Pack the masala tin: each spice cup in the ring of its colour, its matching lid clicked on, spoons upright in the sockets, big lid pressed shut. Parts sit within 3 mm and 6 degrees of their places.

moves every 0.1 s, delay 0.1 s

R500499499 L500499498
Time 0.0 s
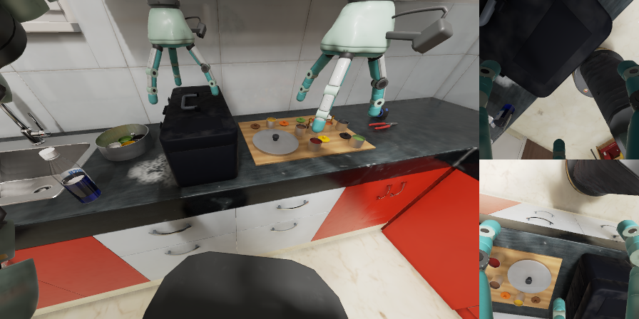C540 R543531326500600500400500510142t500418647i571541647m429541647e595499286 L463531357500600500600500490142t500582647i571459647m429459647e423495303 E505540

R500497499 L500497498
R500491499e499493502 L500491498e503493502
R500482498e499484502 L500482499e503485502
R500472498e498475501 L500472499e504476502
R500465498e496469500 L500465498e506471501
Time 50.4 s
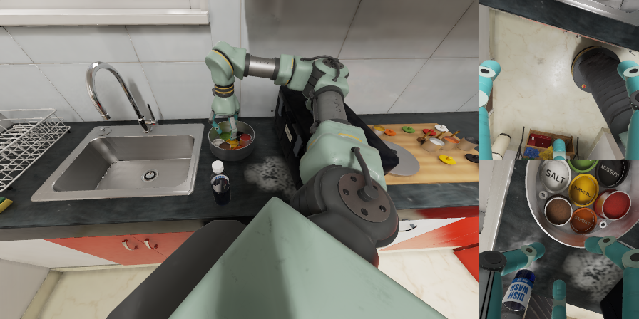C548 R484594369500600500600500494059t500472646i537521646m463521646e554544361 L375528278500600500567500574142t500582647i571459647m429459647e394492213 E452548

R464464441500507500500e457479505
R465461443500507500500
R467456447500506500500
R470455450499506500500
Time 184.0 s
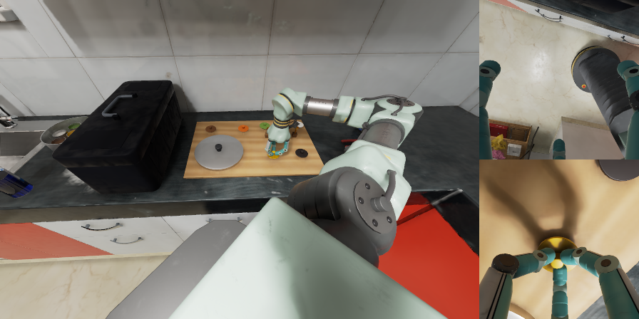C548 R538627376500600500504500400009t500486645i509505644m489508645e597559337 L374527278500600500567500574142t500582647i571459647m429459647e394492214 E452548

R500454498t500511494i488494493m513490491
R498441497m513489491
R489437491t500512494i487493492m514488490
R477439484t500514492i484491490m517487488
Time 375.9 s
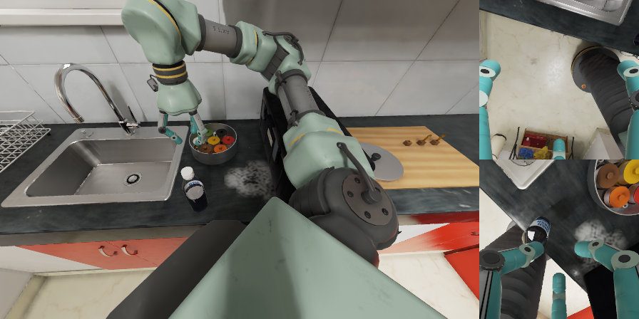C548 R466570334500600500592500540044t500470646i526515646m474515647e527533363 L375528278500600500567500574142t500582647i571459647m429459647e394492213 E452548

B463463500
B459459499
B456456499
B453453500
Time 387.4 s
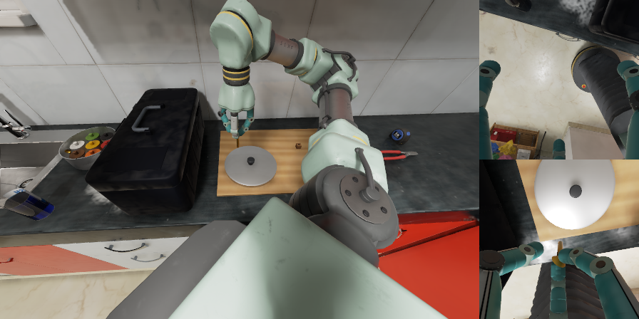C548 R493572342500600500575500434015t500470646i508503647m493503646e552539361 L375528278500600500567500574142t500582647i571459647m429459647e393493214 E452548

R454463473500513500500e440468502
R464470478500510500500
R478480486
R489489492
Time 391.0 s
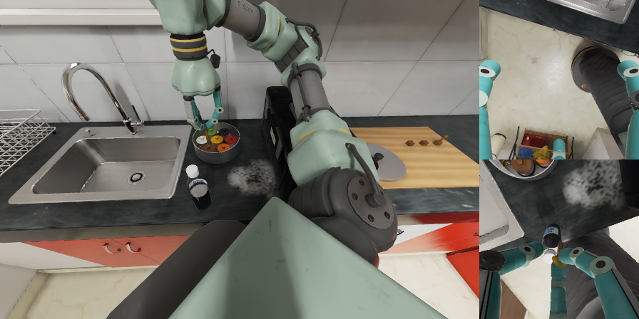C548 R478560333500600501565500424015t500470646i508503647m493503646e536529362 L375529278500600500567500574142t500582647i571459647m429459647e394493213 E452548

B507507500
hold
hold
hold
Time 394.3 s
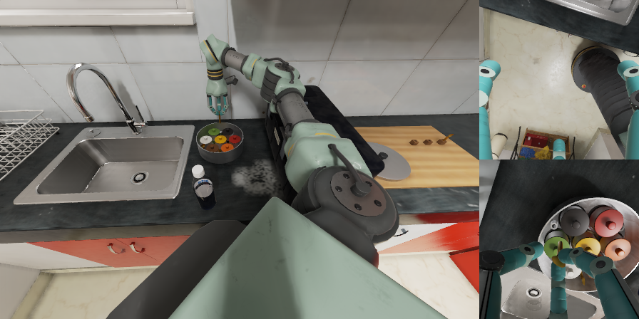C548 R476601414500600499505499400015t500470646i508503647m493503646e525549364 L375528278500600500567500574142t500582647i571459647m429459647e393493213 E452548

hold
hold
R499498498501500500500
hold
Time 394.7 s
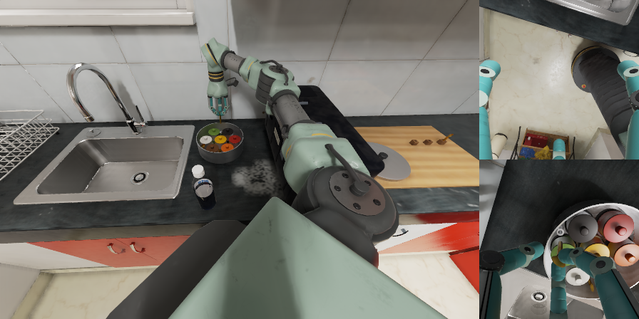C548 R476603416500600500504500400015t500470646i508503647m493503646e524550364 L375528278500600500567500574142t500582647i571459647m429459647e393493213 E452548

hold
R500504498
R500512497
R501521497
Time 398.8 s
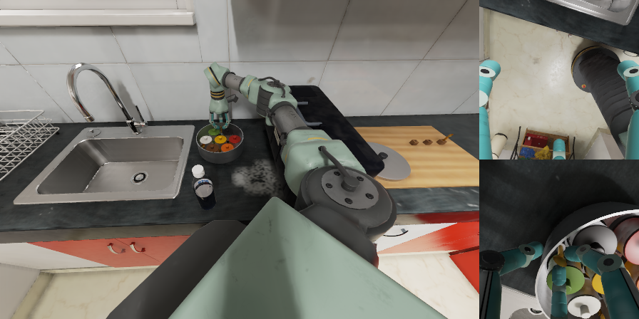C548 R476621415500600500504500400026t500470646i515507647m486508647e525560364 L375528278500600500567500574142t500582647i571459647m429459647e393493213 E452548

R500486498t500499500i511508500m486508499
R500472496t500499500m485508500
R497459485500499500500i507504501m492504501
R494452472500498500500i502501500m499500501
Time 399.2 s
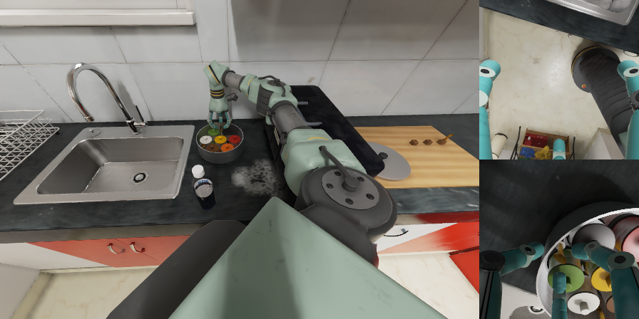C548 R476617415500600500504500400044t500470646i525514646m472516646e526557364 L375528278500600500567500574142t500582647i571459647m429459647e393493213 E452548

R489456455500497500500m503498501
R486464443500497500500e518491501
R484472435500496500500
R483475432500496500500
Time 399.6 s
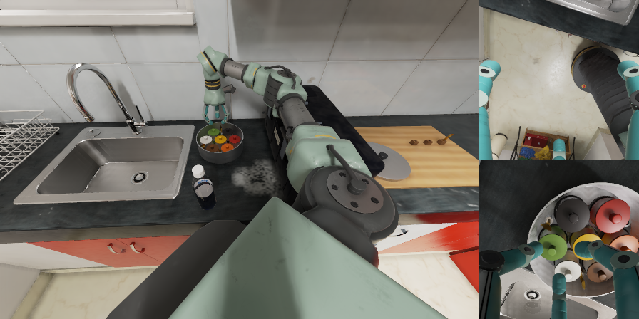C548 R472604402500600501507501400044t500470646i526515646m474515647e533552364 L375528278500600500567500574142t500582647i571459647m429459647e393493213 E452548

R482476430499496500500
R482476430499496500500
R482477429499496500500
R482477430499496500500
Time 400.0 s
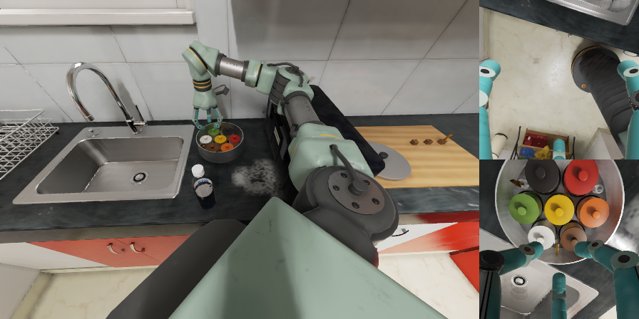C548 R467597381500600501511501401044t500470646i526515646m474515647e534550364 L375528278500600500567500574142t500582647i571459647m429459647e393493213 E452548

R482476430499496500500
R483473431499495500500
R483469433499495500500
R484464437500496500500
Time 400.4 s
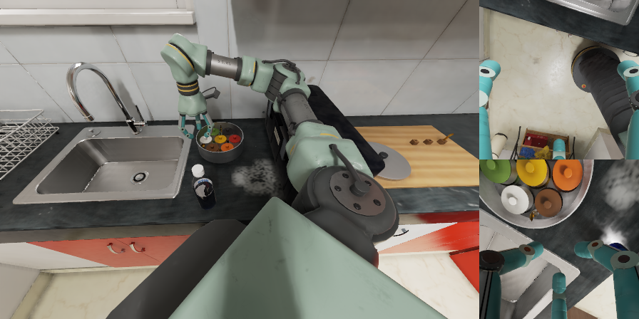C548 R461589360500600500516501401044t500470646i526515646m474515647e528547364 L375528278500600500567500574142t500582647i571459647m429459647e394493214 E452548

R485458441500496500500
R487455446500496499500
R489459456
R492466466499497500500
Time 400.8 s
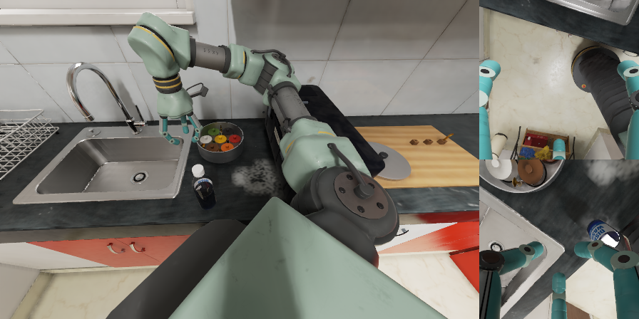C548 R456577343500600501520501402044t500470646i526515646m474515647e518539362 L375528278500600500567500574142t500582647i571459647m429459647e394493214 E452548

R496478479
R499488489499499500500
R500495495
hold
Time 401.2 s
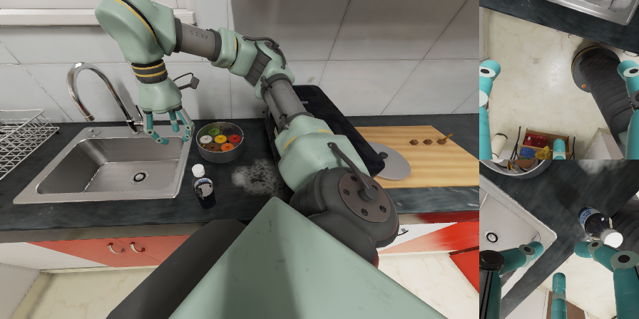C548 R455570336500600500522500402044t500470646i526515646m474515647e515536362 L375528278500600500567500574142t500582647i571459647m429459647e394493214 E452548

hold
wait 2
Re500494499
Re503486498
Re507479497
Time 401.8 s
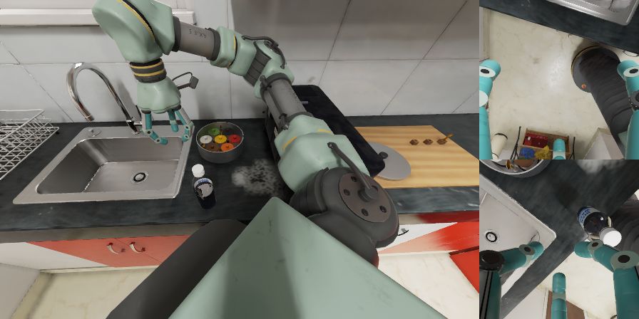C548 R454570336500600500522500402044t500470646i526515646m474515647e516534361 L375528278500600500567500574142t500582647i571459647m429459647e394493214 E452548

Re508476496
hold
hold
hold
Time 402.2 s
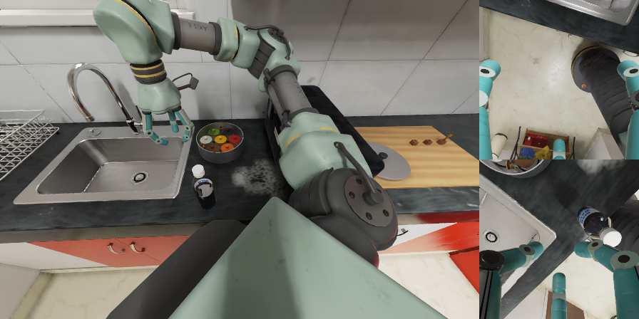C548 R455571336500600500522500402044t500470646i526515646m474515647e518529360 L375528278500600500567500574142t500582647i571459647m429459647e393493214 E452548

hold
hold
hold
B498498500
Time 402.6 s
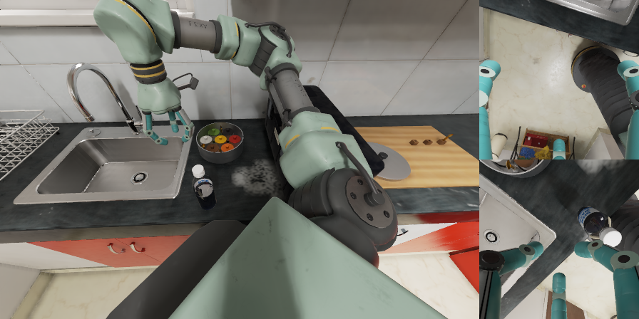C548 R454571336500600500522500402044t500470646i526515646m474515647e518529360 L375528278500600500567500574142t500582647i571459647m429459647e393493214 E452548

B493493500
B487487500
B481482500
B476476500
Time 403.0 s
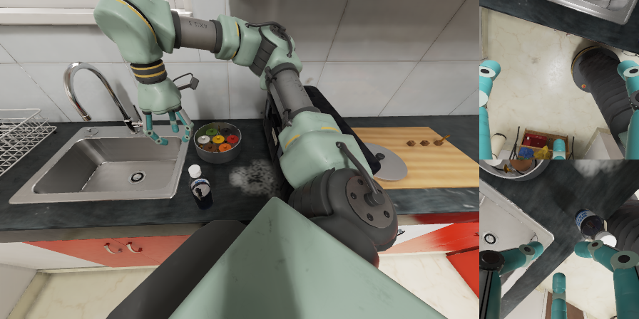C548 R455571336501600500522500402044t500470646i526515646m474515647e520529360 L376529278501600500567500574142t500582647i571459647m429459647e395493213 E452548

B471471500
B467467500
B463463500
B459459500
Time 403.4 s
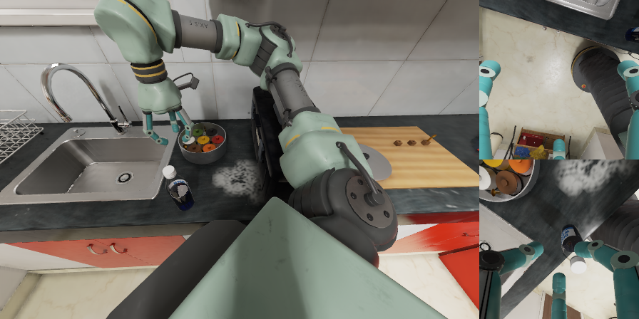C548 R455571336500600500522500402044t500470646i526515646m474515647e519529360 L375528278500600500567500574142t500582647i571459647m429459647e394493213 E452548

B456456500
B453453500
B451450500
B449449500
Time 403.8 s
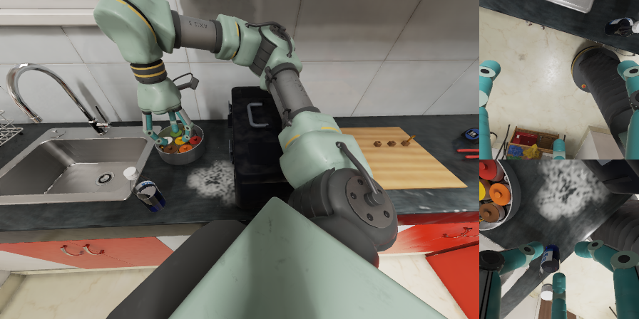C548 R455571336500600500522500402044t500470646i526515646m474515647e519529360 L375528278500600500567500574142t500582647i571459647m429459647e394493213 E452548

B448449500
B448448500
B448448500
B449449500
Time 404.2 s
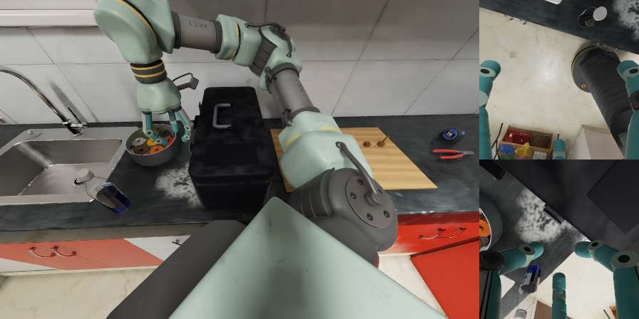C548 R454571336500600500522500402044t500470646i526515646m474515647e518529360 L375528278500600500567500574142t500582647i571459647m429459647e393493214 E452548

B451451500
B453453500
B456456500
B459459500
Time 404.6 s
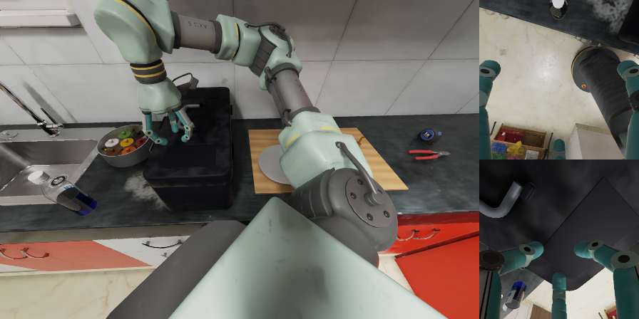C548 R454571336500600500522500402044t500470646i526515646m474515647e517529360 L375528278500600500567500574142t500582647i571459647m429459647e393493214 E452548

B463463500
B467467500
B472472500
B477477500
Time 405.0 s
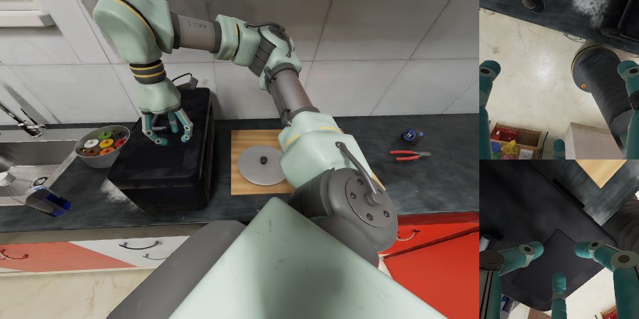C548 R454571336500600500522500402044t500470646i526515646m474515647e517529360 L374528278500600500567500574142t500582647i571459647m429459647e392493214 E452548

B482482500
B487487500
B493493500
hold
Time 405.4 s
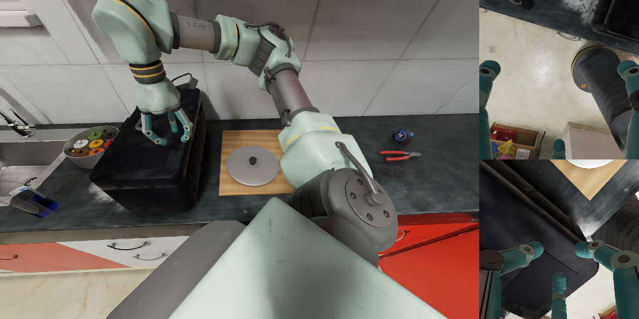C548 R454571336500600500522500402044t500470646i526515646m474515647e516529360 L374528278500600500567500574142t500582647i571459647m429459647e392493214 E452548

hold
hold
hold
hold
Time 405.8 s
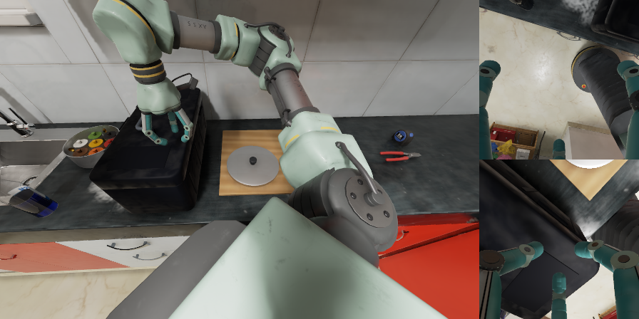C548 R455571336500600500522500402044t500470646i526515646m474515647e519529360 L375529278500600500567500574142t500582647i571459647m429459647e394493214 E452548

hold
hold
hold
hold
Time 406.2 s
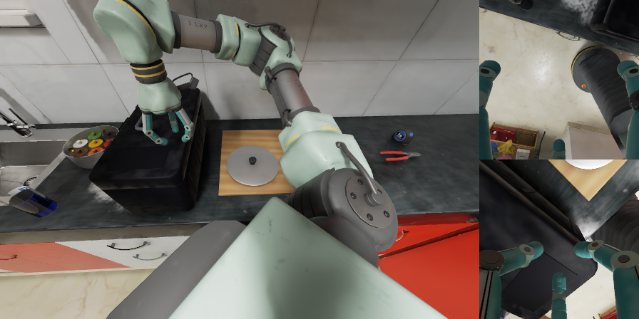C548 R454571336500600500522500402044t500470646i526515646m474515647e518529360 L375528278500600500567500574142t500582647i571459647m429459647e393493214 E452548

R512504503500499500500
R527510508500498500500
R545517514500497500500 L502498498
R557522519500497500500
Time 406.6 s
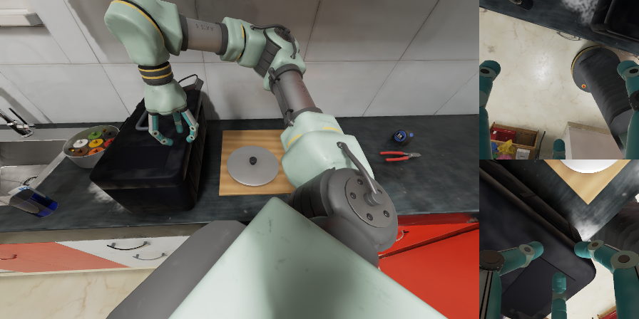C548 R461573338500600500523500403044t500470646i526515646m474515647e525531362 L375528278500600500567500574142t500582647i571459647m429459647e394493214 E452548

R564526522500496500500
R567527523500496500500
R568527523500496500500
R569526523500496500500
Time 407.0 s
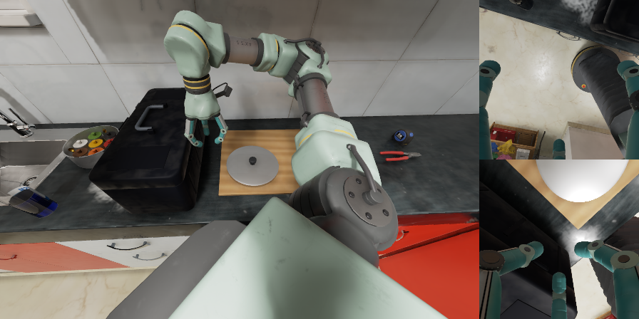C548 R480582345500600500528500404044t500470646i526515646m474515647e547538362 L375528278500600500567500574142t500582647i571459647m429459647e393493213 E452548

R570523523500496500500
R570520523501495500500
R571517523501495499500
R571515523501495499500
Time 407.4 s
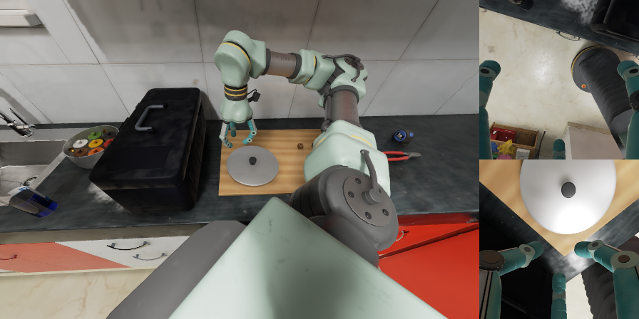C548 R502589353499600500532500405044t500470646i526515646m474515647e571544356 L375528278500600500567500574142t500582647i571459647m429459647e393493213 E452548

R572514523500496499500
R572514523500496499500
R572513524500496499500
R572513524500495499500
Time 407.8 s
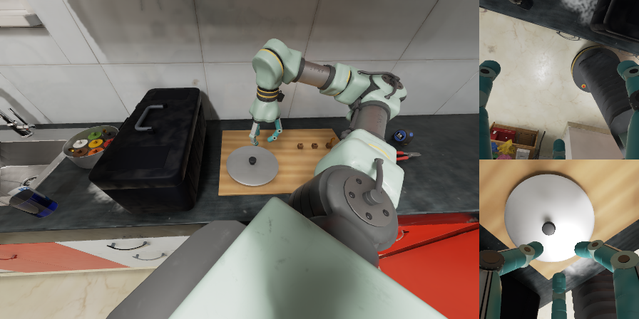C548 R524594361500600500536500407044t500470646i526515646m474515647e590551344 L375528278500600500567500574142t500582647i571459647m429459647e393493214 E452548

R572513524500495500500
R572513524501495500500e537513460
R572513524501496500500e531512463
R572513524501496499500
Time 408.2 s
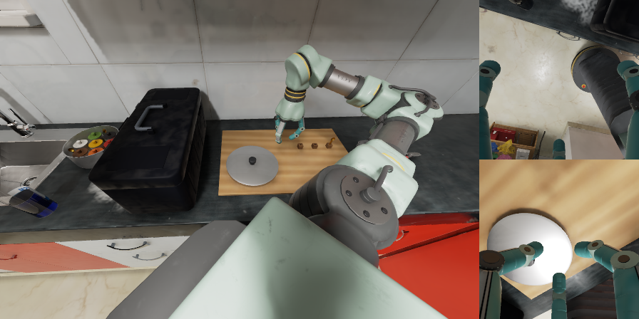C548 R546598369499600500541500409044t500470646i526515646m474515647e603555331 L374528278500600500567500574142t500582647i571459647m429459647e393493214 E452548

R572513524501496499500
R572513524501495499500
R572512524501495499500e515500477
R573512524501495499500e510500484
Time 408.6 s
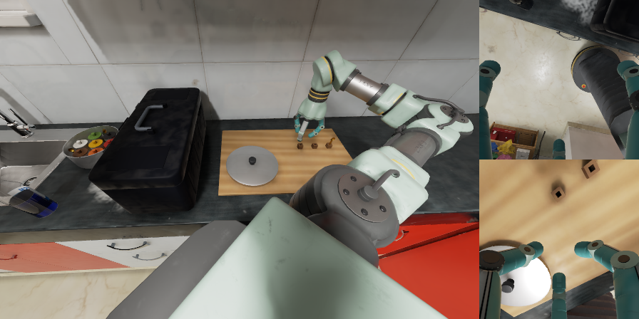C548 R568603377499600500545500411044t500470646i526515646m474515647e609556322 L374528278500600500567500574142t500582647i571459647m429459647e393493214 E452548

R573513524500496499500e507500488
R572513524500496499500e503498495
R572513523500496500500e500498500
R569512522501496500500
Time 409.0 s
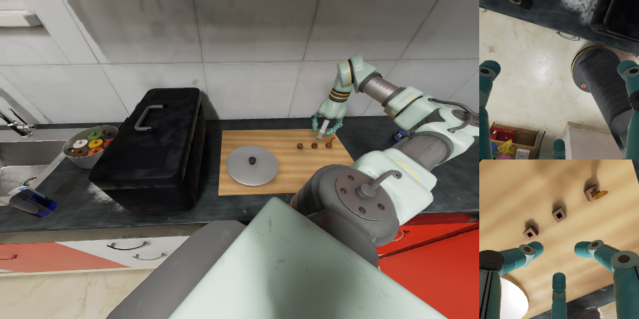C548 R590607385499600499549500413044t500470646i526515646m474515647e611556319 L374528278500600500567500574142t500582647i571459647m429459647e392493214 E452548

R560510519501496499500
R547508515501497499500
R529504509
R515501504
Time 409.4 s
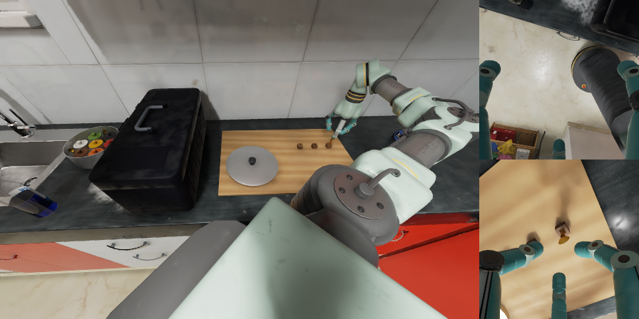C548 R606611391500600499552500415044t500470646i526515646m474515647e610555321 L374528278500600500567500574142t500582647i571459647m429459647e392493214 E452548

hold
hold
hold
hold
R500509499
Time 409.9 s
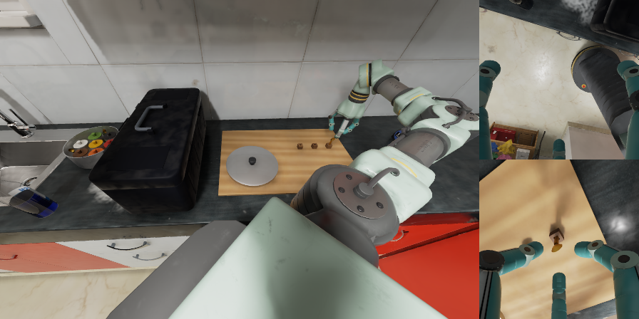C548 R608611391500600500552500415044t500470646i526515646m474515647e610555321 L374529278500600500567500574142t500582647i571459647m429459647e392493214 E452548

R499520499
R500525499
R500523499
R500515499
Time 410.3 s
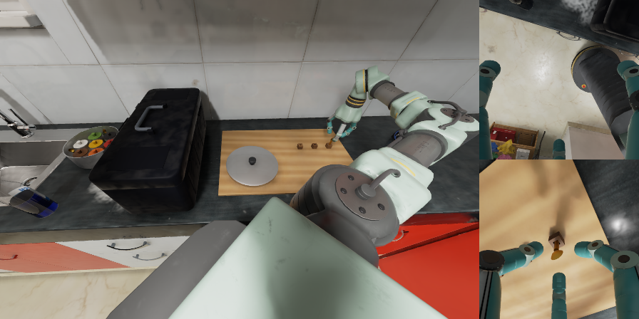C548 R608618392500600500552500415044t500470646i526515646m474515647e610557321 L374528278500600500567500574142t500582647i571459647m429459647e392493214 E452548

hold
hold
R500500498
hold
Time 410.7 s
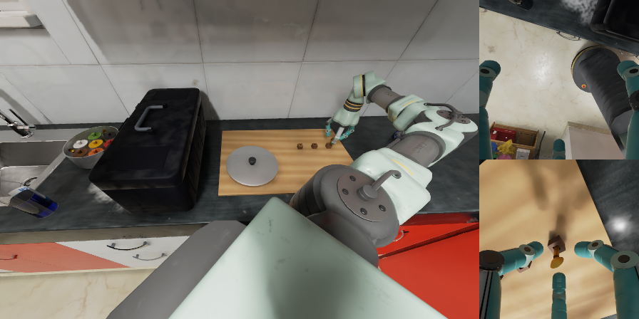C548 R608620392500600500552500415044t500470646i526515646m474515647e610558321 L374528278500600500567500574142t500582647i571459647m429459647e392493214 E452548

hold
Rt500510500m507496500
Rt500507502m506497501
Rt500507502m506497501
Rt500507502m506497501
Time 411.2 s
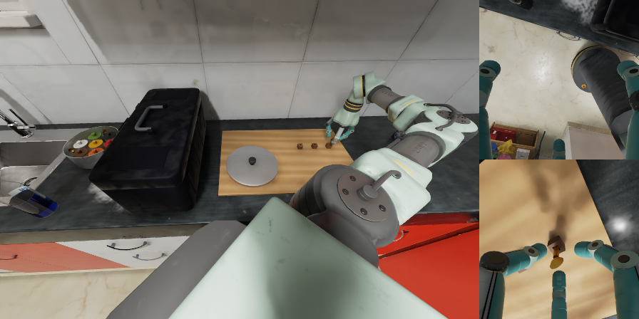C548 R608620392500600500552500415035t500477648i526515646m479512648e610558321 L374528278500600500567500574142t500582647i571459647m429459647e392493214 E452548

Rt500510500m506496501
Rt500512498m507496499
Rt500509498m508495498
Rm509495497
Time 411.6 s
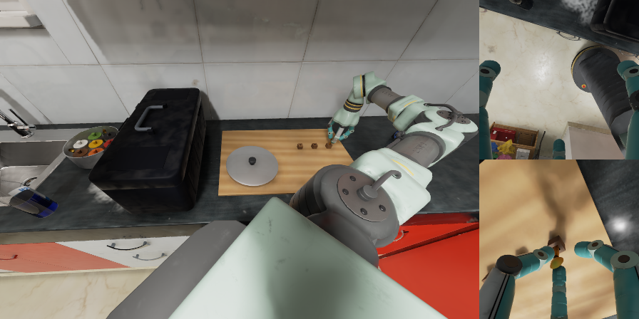C548 R608620392500600500552500415023t500488648i526515646m486508648e610558321 L374528278500600500567500574142t500582647i571459647m429459647e392493214 E452548

Rm508495497
Rt500502499m508495497
Rt500504498m508495497
Rt500505498m508494497
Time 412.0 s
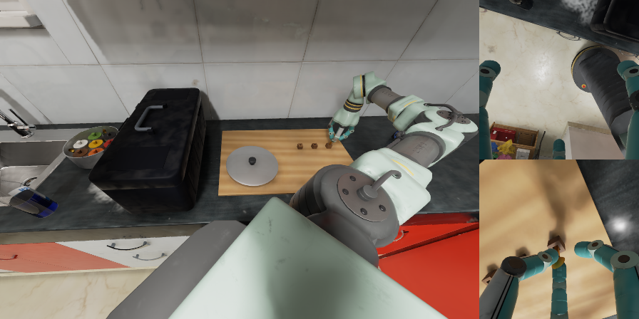C548 R608620392500600500552500415017t500490647i526515646m492505647e610558321 L374528278500600500567500574142t500582647i571459647m429459647e392493214 E452548

Rt500506497m509493496
Rt500508497m510491494
R500497499t500509496m510490493
R500493499e499501501
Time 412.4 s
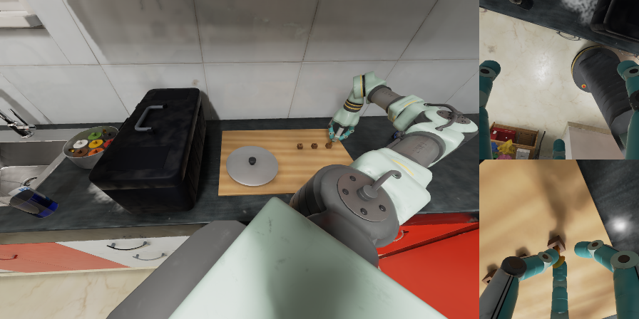C548 R608620392500600500552500415016t500491647i526515646m493505647e610558321 L374528278500600500567500574142t500582647i571459647m429459647e392493214 E452548

R500487499e499499501
R500483498e499499503
R500478498e499494503
R500469498
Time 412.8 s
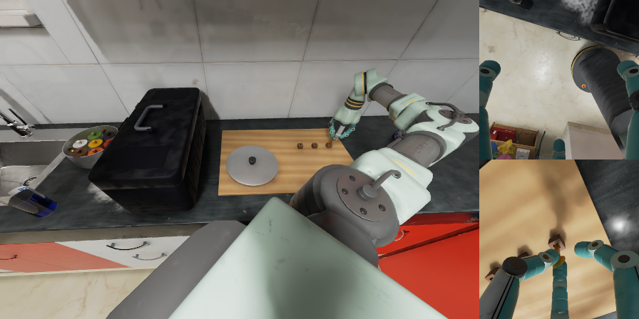C548 R608617392500600500552500415016t500491647i526515646m493505647e610557321 L374528278500600500567500574142t500582647i571459647m429459647e392493214 E452548

R498458498
R490448495
R479446490500501500500
R463456482500502500500e503489496
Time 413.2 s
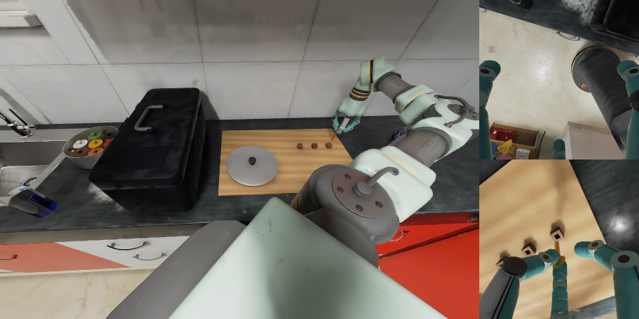C548 R606605391500600500552500415016t500491647i526515646m493505647e610551320 L374528278500600500567500574142t500582647i571459647m429459647e392493214 E452548

R448469476500504500500
R439480471500505500500
R435485469500505500500
R433488468499505500500e499506504
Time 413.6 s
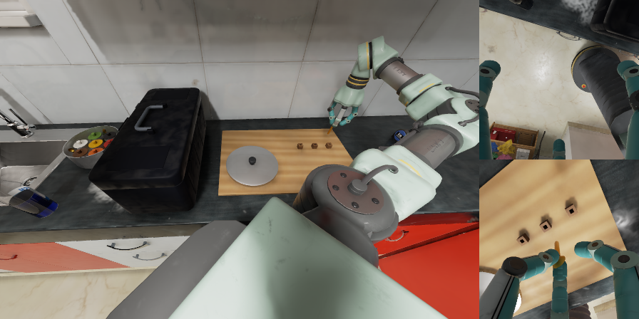C548 R591595385500600501549500413015t500491647i526515646m493505647e611551318 L374528278500600500567500574142t500582647i571459647m429459647e392493214 E452548

R432489468499505501500
R432489469500505501500
R432489468500505501500
R432489468500505501500
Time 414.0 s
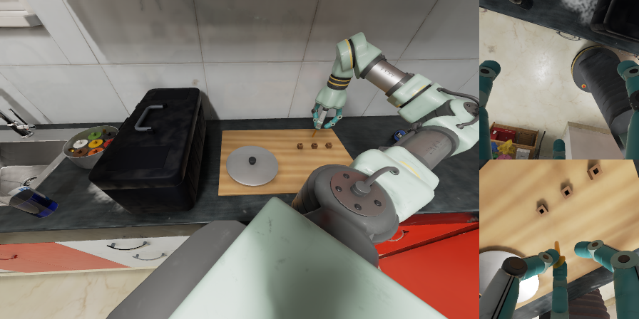C548 R570592375500600501544500410015t500491647i526515646m493505647e610552321 L374528278500600500567500574142t500582647i571459647m429459647e392493214 E452548

R432489468499505500500
R433489468499505500500
R433489469499505500500
R433489468500505501500
